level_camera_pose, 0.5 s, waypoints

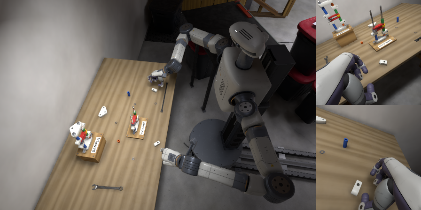R -64 1106 917, -17 96 -20, -88 -5 48, 30, tips 16 16 107, 16 78 108, 6 43 74, -10 40 66, -21 39 60. L 30 1018 375, 9 94 33, 94 3 -35, 16, tips 18 -26 107, 17 -68 108, 6 -44 74, -10 -40 66, -21 -39 59. Base. Camera 1157, -3 83 56, 100 4 0
R484777479483596480412495548030t500500500i500500500m500500500r500500500l500500500 L508755344509594533594503465016t500500500i500500500m500500500r500500500l500500500 B500500500

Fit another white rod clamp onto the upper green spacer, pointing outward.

R482789475483596480413495548030t499499500 L508755344509594533594503465015i501500500m500500499
